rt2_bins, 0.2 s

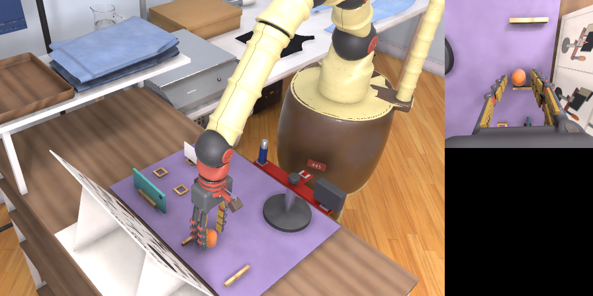R 657 -167 867, -1 0 -100, 93 -36 -1, 58. Camera 1341 134 1741, -72 -30 -62, -42 91 5

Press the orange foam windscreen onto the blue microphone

0 128 128 123 128 128 128 161
